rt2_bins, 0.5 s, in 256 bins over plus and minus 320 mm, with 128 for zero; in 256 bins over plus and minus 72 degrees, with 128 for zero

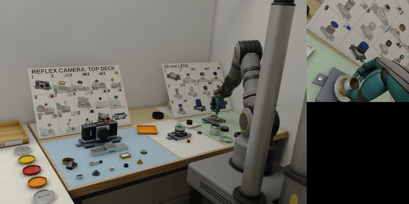R 516 -277 58, 0 1 -100, 95 -31 0, 27, tips 13 19 104, 18 59 105, 3 59 105. Base. Camera -487 790 499, 80 -54 -28, -55 -84 6

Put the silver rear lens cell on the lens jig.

0 128 128 124 128 129 128 216 128 128 128 128 128 128 128 128 128 128 128 128
